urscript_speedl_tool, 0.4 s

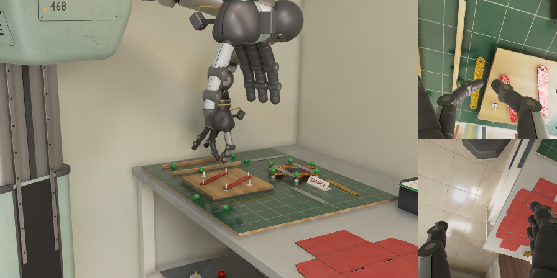R 46 129 796, 0 100 0, 59 0 81, 126, tips 0 -75 145, 23 74 147, 0 74 147, -23 74 147. L 36 420 1512, 1 100 0, 61 0 -80, 12, tips 0 16 145, 23 -103 129, 0 -14 146, -23 -102 129. Base. Camera 487, 0 24 97, 100 0 0

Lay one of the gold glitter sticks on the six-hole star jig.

speedl(in_tool([0.000, -0.001, 0.000, 0.00, 0.00, 0.00]), a=5) # right
rq_move(0) # right
set_thumb([0.000, 0.000, 0.000]) # right
set_index([0.000, 0.000, 0.000]) # right
set_middle([0.000, 0.000, 0.000]) # right
set_ring([0.000, 0.000, 0.000]) # right
speedl(in_tool([0.015, -0.053, 0.028, 0.01, 0.01, 0.23]), a=5) # left
rq_move(230) # left
set_thumb([0.000, 0.000, 0.000]) # left
set_index([0.000, 0.000, 0.000]) # left
set_middle([0.000, 0.000, 0.000]) # left
set_ring([0.000, 0.000, 0.000]) # left
set_base([0.000, 0.000, 0.000])
